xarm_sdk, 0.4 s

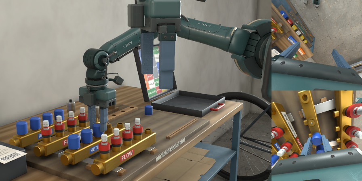R 554 -268 104, 0 0 -100, -69 73 0, 33. L 504 230 362, 0 0 -100, 0 100 0, 110. Base. Camera 660 817 480, -20 -95 -24, -98 20 0
right.set_servo_cartesian([554.2, -268.2, 104.3, 180.0, -0.1, -136.7])
right.set_gripper_position(252)
left.set_servo_cartesian([504.1, 229.9, 362.2, -180.0, 0.0, -179.9])
left.set_gripper_position(850)
base.move(0.0, 0.0, 0.0)

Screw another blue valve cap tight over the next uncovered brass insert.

right.set_servo_cartesian([555.0, -267.4, 104.7, 180.0, 0.0, -119.9])
right.set_gripper_position(368)
left.set_servo_cartesian([504.3, 230.3, 362.0, -180.0, 0.0, -179.9])
